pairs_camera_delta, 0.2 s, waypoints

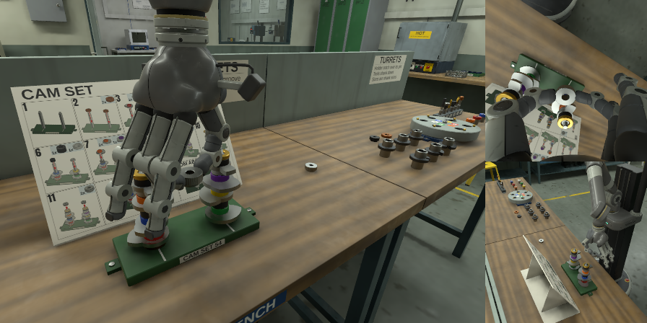R -75 25 380, -4 91 41, -49 34 -80, 30, tips 0 -29 157, 30 95 176, 0 24 160, -30 98 175. Camera 362, 3 -90 -43

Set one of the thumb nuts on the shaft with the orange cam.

position x=-28 y=-23 z=+5 rotation rx=+0.0 ry=-0.5 rz=-0.2 grip=-15 thumb thumb_x=+0 thumb_y=+7 thumb_z=-3 index index_x=+0 index_y=+0 index_z=+0 middle middle_x=+0 middle_y=-11 middle_z=-5 ring ring_x=+0 ring_y=-2 ring_z=+0
